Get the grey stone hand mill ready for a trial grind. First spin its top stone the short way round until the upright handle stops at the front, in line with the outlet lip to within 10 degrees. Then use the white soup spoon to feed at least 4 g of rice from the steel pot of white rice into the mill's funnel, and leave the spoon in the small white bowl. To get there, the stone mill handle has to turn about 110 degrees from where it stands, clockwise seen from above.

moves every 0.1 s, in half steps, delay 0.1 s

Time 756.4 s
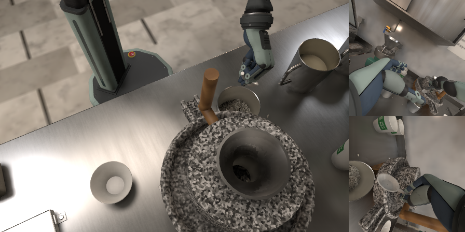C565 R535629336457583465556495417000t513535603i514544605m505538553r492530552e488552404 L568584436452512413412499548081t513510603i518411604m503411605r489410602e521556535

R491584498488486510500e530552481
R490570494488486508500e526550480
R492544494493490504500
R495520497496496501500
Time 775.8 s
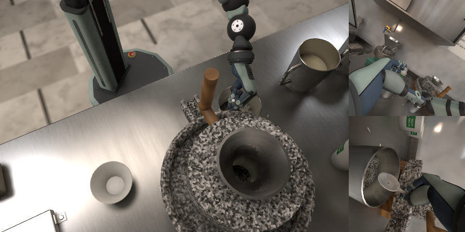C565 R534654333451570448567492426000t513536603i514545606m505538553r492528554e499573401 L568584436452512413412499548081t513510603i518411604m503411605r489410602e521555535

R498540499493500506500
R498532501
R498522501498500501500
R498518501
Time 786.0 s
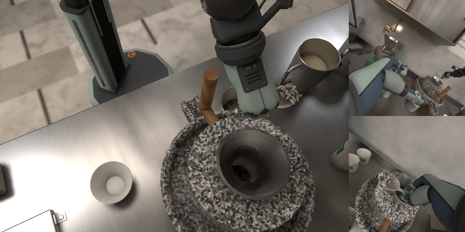C565 R530595302517598512532506405000t514537603i515545606m505538553r492528553e457543365 L567584436452512413412499548081t513510603i518411604m503411605r489410602e521556534

R473506456500494500500
R474510457500494500500
R471512456498496501500
R472510458499496502500
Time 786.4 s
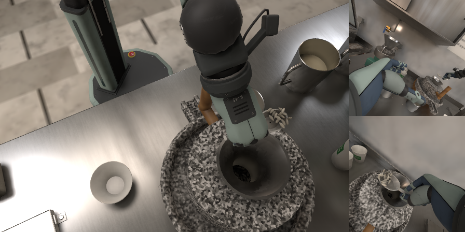C565 R525597292515598512537506407000t514537603i515545606m505538553r492528553e456547360 L567584436452512413412499548081t513510603i518411604m503411605r489410602e521556534

R474510459499496502500
R475510461498496501500
R476508465500496500500
R477506469500496500500
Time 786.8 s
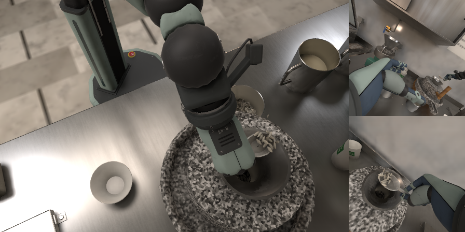C565 R520599282514598512540506408000t514537603i515545606m505538553r492528553e456552356 L568584436452512413412499548081t513510603i518411604m503411605r489410602e521556534

R484506480
R491502490
R493498498
R496498501
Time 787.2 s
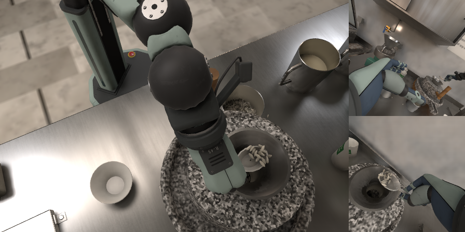C565 R517601277513598512541506409000t514537603i515545606m505538553r492528553e456556353 L567584436452512413412499548081t513510603i518411604m503411605r489410602e521556534

hold
hold
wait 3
R498496507
R498496509
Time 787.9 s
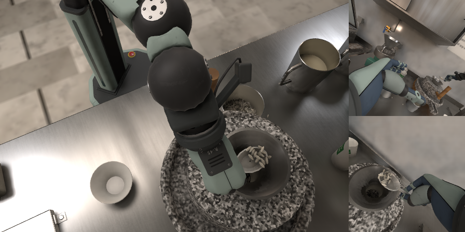C565 R517601277513598512541506409000t514537603i515545606m505538553r492528553e456556353 L567584436452512413412499548081t513510603i518411604m503411605r489410602e521556534

hold
hold
R499498502
hold
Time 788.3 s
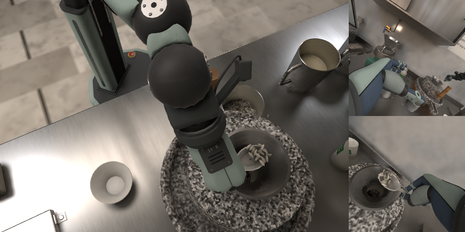C565 R517601278513598512541506409000t514537603i515545606m505538553r492528553e456555353 L567584436452512413412499548081t513510603i518411604m503411605r489410602e521556534

R499498502499500504500
R497500505496500507500
R497500505490500515500
R499500504488500524500
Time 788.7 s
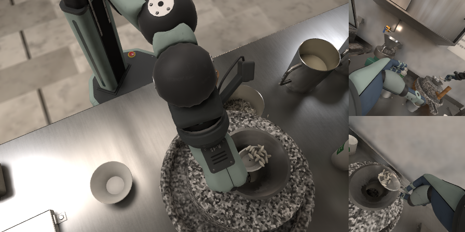C565 R517601278509599510541506409000t514537603i515545606m505538553r492528553e458556354 L567584436452512413412499548081t513510603i518411604m503411605r489410602e521556534

R501502504487498528500
R501504504486498531500
R502500506484500531500
R502498506483500530500
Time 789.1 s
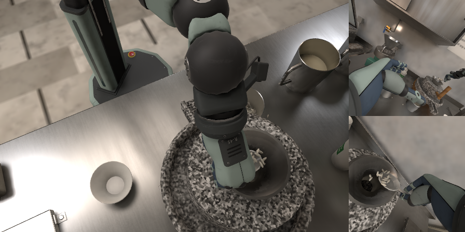C565 R517602277487599499540505409000t514537603i515545606m505538553r492528553e467558358 L568584436452512413412499548081t513510603i518411604m503411605r489410602e521556534

R504494507485500529500
R504492507486500531500
R506494507484500531500
R507494509483500530500
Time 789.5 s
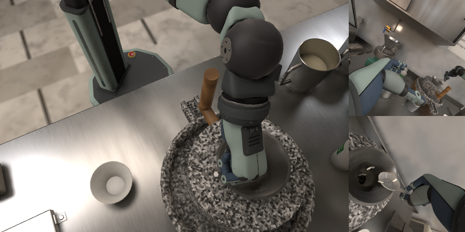C565 R518601278464593488539503408000t514537603i515545606m505538553r492528553e477565362 L567584436452512413412499548081t513510603i518411604m503411605r489410602e521556535

R505494509485500529500
R505494509487500527500
R502496506491500519500
R497498505494500510500
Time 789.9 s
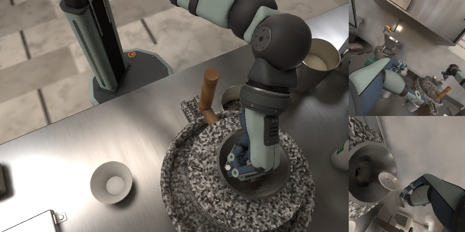C565 R519600278448583479539501408000t514537603i515545606m505538553r492528553e483575363 L568584436452512413412499548081t513510603i518411604m503411605r489410602e521556535

hold
R493498506500500500500
hold
R495498505
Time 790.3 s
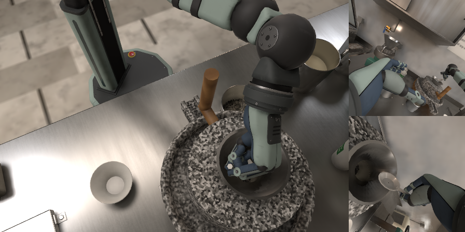C565 R519600279444580477538501408000t514537603i515545606m505538553r492528553e484577363 L567584436452512413412499548081t513510603i518411604m503411605r489410602e521556535

hold
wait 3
R493500504
R491500505
hold
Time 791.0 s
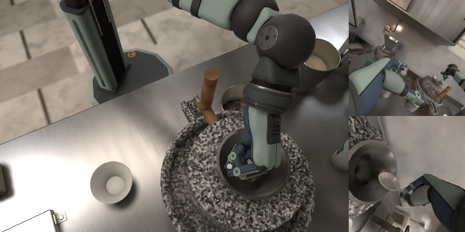C565 R519600278444580477539501408000t514537603i515545606m505538553r492528553e484577363 L568584436452512413412499548081t513510603i518411604m503411605r489410602e521556535

hold
hold
R493496504
R490492503501500496500
R484480500505498488500
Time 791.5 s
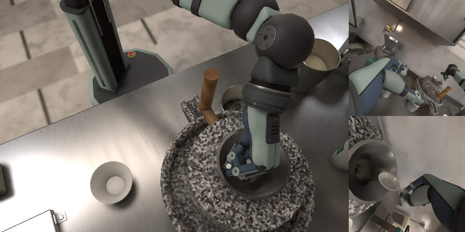C565 R519600279444580477538501408000t514537603i515545606m505538553r492528553e484576364 L568584436452512413412499548081t513510603i518411604m503411605r489410602e521556535

R471468500510498483500
R450464499509498481500
R429470499510496483500
R411484502509496487500
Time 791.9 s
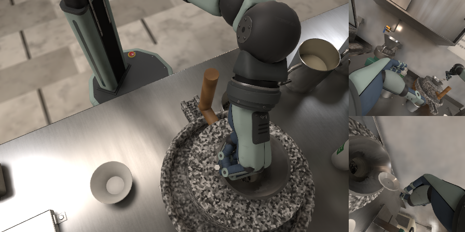C565 R514594278453586481540502408000t514537603i515545606m505538553r492528553e479564365 L568584436452512413412499548081t513510603i518411604m503411605r489410602e521556535

R401496500506496490500
R397502501504494493500
R395508504504494493500
R400518507503494495500
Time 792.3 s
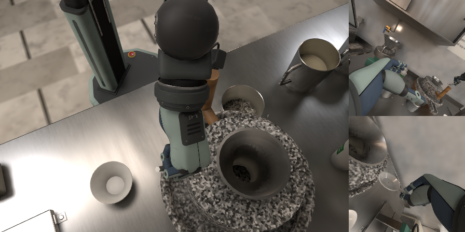C565 R493592277461591484544502410000t514537603i515545606m505538553r492528553e461544366 L567584436452512413412499548081t513510603i518411604m503411605r489410602e521556535

R403528510501496498500
R404536512502496499500e415480494
R406542513502494499500e420488495
R414550513502494499500e443490503
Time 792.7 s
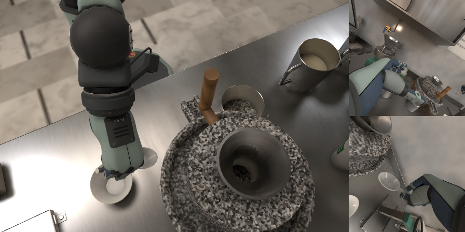C565 R471598278465592484547502412000t514537603i515545606m505538553r492528553e440536366 L567584436452512413412499548081t513510603i518411604m503411605r489410602e521556534

R423558513502496499500e474492509
R439570513e503498503
R456582512500496500500e523506494
R466592511e536516482
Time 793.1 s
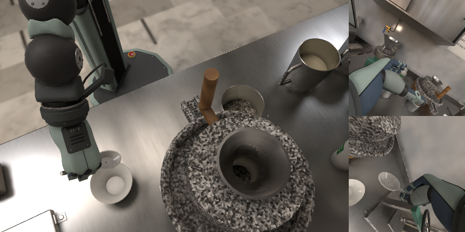C565 R455612281466592484550503413000t514537603i515545606m505538553r492528553e433534367 L567584436452512413412499548081t513510603i518411604m503411605r489410602e522556534

R470596510500498500500e546526473
R471596508500498500500e549536466
R473594507499498498500e530542459
R479592508
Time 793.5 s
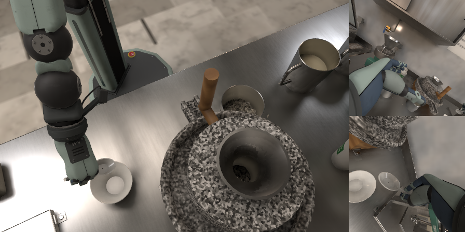C565 R448633282466592483552503415000t514537603i515545606m505538553r492528553e442540362 L568584436452512413412499548081t513510603i518411604m503411605r489410602e522556534

R485592506
R491578505
R495562504
R497536503
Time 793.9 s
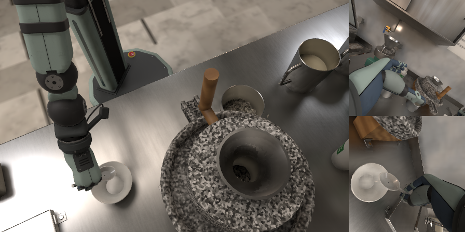C565 R445653283467593483552503415000t514537603i515545606m505538553r492528553e443550352 L567584436452512413412499548081t513510603i518411604m503411605r489410602e521556534

R497514503
hold
hold
hold
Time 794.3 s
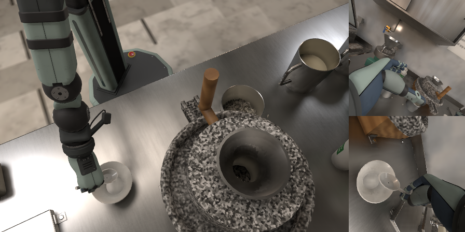C565 R445659283467593483552503415000t514537603i515545606m505538553r492528553e443554349 L567584436452512413412499548081t513510603i518411604m503411605r489410602e521556534

R499498502
hold
R501502502
R501510502
R502526501498498501500
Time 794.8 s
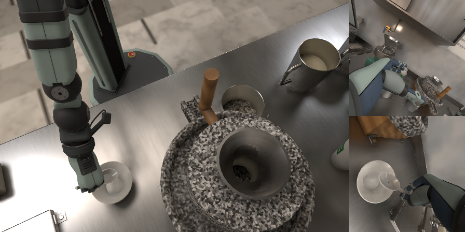C565 R445659283467593483552503415000t514537603i515545606m505538553r492528553e443554349 L567584436452512413412499548081t513510603i518411604m503411605r489410602e522556534

R504540499
R502546499
R502540499
R502528499
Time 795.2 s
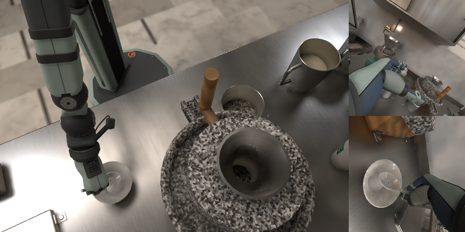C565 R446666283466592482553503415000t514537603i515545606m505538553r492528553e444560345 L567584436452512413412499548081t513510603i518411604m503411605r489410602e522556534

R501520502
R499514502
R497512505
R499506502
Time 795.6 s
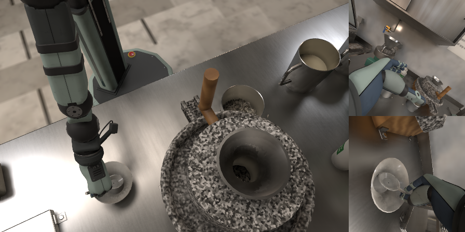C565 R446673282467593482553503415000t514537603i515545606m505538553r492528553e444565343 L567584436452512413412499548081t513510603i518411604m503411605r489410602e521556534

hold
R499498502
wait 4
R502498501
hold
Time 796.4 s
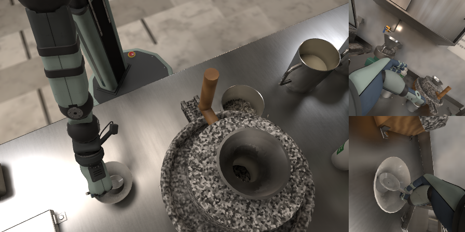C565 R446674282467593482553503415000t514537603i515545606m505538553r492528553e444566343 L567584436452512413412499548081t513510603i518411604m503411605r489410602e522556534

R502496501
hold
hold
R499498502t501507497i500494498r500501500
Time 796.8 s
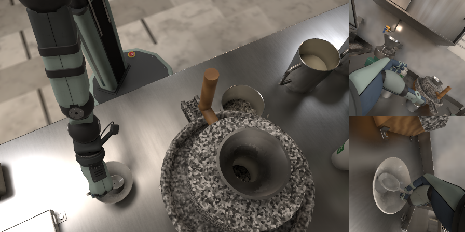C565 R447674282467593482553503415000t513537603i515545606m505538553r492528553e444566343 L567584436452512413412499548081t513510603i518411604m503411605r489410602e522556534

Rt500503499i500498499
Rt500499500i500501500r500499500
Rr500499500
Rt500499500
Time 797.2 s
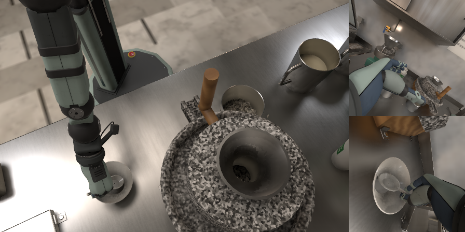C565 R447674282467593482553503415000t513536603i514546606m505538553r492528553e444566343 L567584436452512413412499548081t513510603i518411604m503411605r489410602e522556534

Rt500499500i500501500
Rt500498500i500502500
Rt500493500i499507499m500500502r500502501
Rt500490501m500498503r500504501
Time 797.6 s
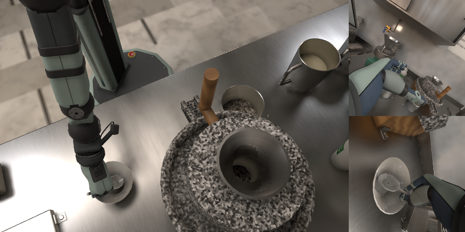C565 R447674282467593482553503415000t513534603i514547606m505538553r492527553e444566343 L567584436452512413412499548081t513510603i518411604m503411605r489410602e522556534

Rt500490502i499505500m500497505r500504501
Rt499491501i499502500m500500504r500504501
Rt499493501m500500503r500503501
Rm500500502
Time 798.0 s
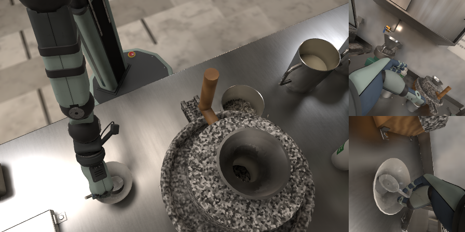C565 R447674282467593482553503415007t513525604i513553605m505536557r492531554e444566343 L567584436452512413412499548081t513510603i518411604m503411605r489410602e521556534

Rt499496501m500499503
Rt499498501m500500502
Rm500500502
hold
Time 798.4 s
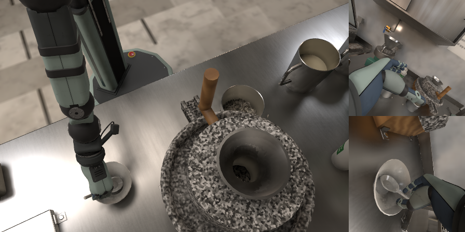C565 R447674282467593482553503415011t513521605i513554605m505535560r492533555e444566343 L567584436452512413412499548081t513510603i518411604m503411605r489410602e521556534

Rt500501500m500501501
R499496502m500501501
R501492502t500502499
R503484503t500502499
R505476505t500503499
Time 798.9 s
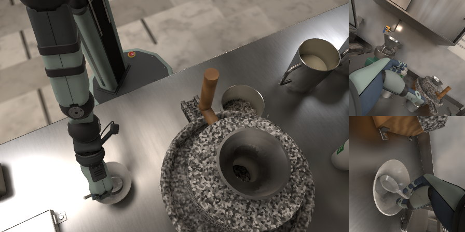C565 R447673282467593482553503415010t513522605i513554605m506536562r492533555e444566343 L567584436452512413412499548081t513510603i518411604m503411605r489410602e522556534

R506466507t500503500
R506458507
R506448507
R504442507e497458526
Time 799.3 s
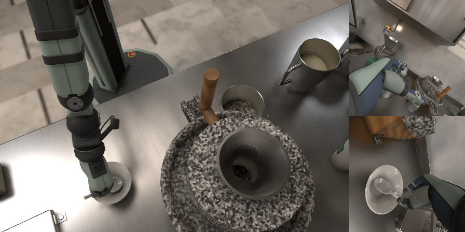C565 R449665283467592482553502415007t513525604i513554605m506536562r492533555e445560346 L567584436452512413412499548081t513510603i518411604m503411605r489410602e522556534

R504454505
R501472504
R501488502
hold
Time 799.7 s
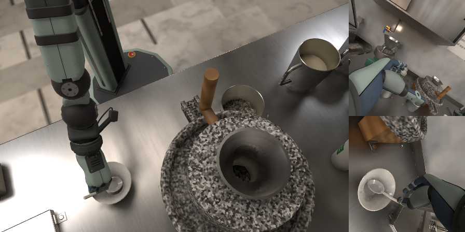C565 R449657284467592482553502415007t513526604i513554605m506536562r492533555e445553350 L567584436452512413412499548081t513510603i518411604m503411605r489410602e521556534

hold
hold
R497494505t500498500i500502500
R498488507497502497500t500494500i500505500
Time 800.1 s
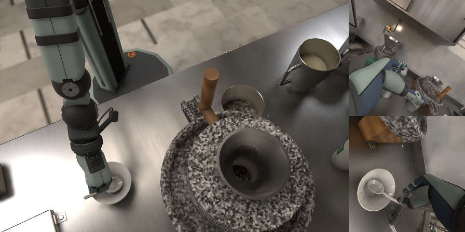C565 R449657284467592482553503415007t513526604i513554605m506536562r492533555e445553350 L567584436452512413412499548081t513510603i518411604m503411605r489410602e521556534

R497472518491504490500t500491500i500508500
R494456531485506483500t500489500i500510500
R491440542480510479500t500488500i500511500e497454540
R490432546477510475500t500488500i500512500e518452551
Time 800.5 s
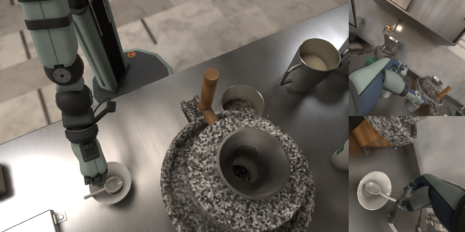C565 R449650288474593475549490414021t513516605i513562605m506537562r492533555e442548354 L567584436452512413412499548081t513510603i518411604m503411605r489410602e521556534

R490430548477510475500t500488500i500512500e527458555
R492432546479512475500t500488500i500512500e529464554
R492440539481510476500t500491500i500509500e534474549
R493452533483508482500t500494500e536486540
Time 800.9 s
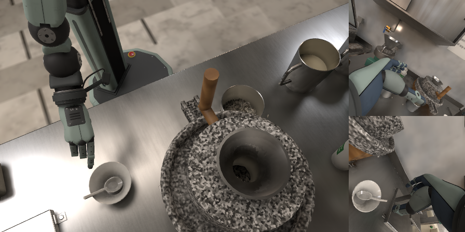C565 R447635297490591461538467413042t513502605i513577605m506537562r492533555e447538366 L568584436452512413412499548081t513510603i518411604m503411605r489410602e522556534

R493470521489504489500e529496523
R494486510496502495500e522502511
R497496503
hold
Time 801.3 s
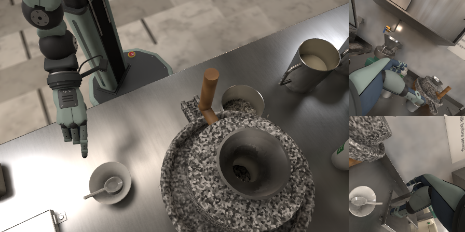C565 R447629301495589455532459415048t513498605i513580605m506537562r492533555e452536372 L567584436452512413412499548081t513510603i518411604m503411605r489410602e522556534

hold
hold
hold
hold
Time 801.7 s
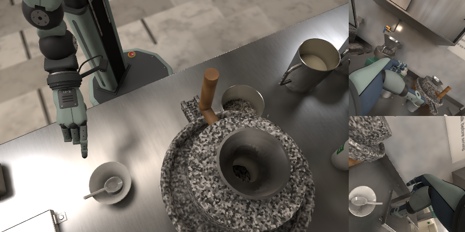C565 R447629301495589455532459415048t513498605i513580605m506537562r492533555e453536372 L567584436452512413412499548081t513510603i518411604m503411605r489410602e521556534

hold
hold
hold
hold
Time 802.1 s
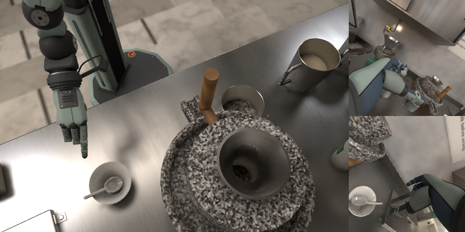C565 R447629301495589455532459415048t513498605i513580605m506537562r492533555e453536372 L567584436452512413412499548081t513510603i518411604m503411605r489410602e521556534

hold
hold
hold
hold
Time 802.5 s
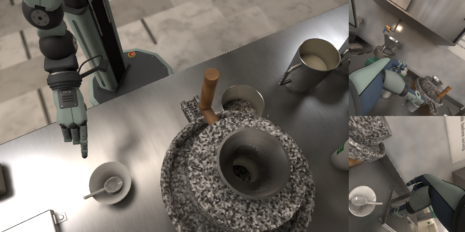C565 R447629301495589455532459415048t513498605i513580605m506537562r492533555e453536372 L567584436452512413412499548081t513510603i518411604m503411605r489410602e521556534

hold
hold
hold
hold
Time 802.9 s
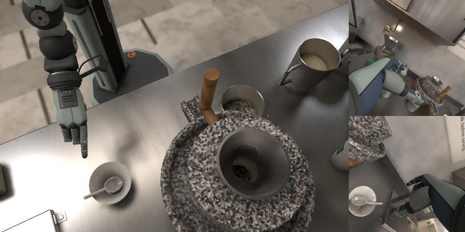C565 R447629301495589455532459415048t513498605i513580605m506537562r492533555e453536372 L567584436452512413412499548081t513510603i518411604m503411605r489410602e521556534

done
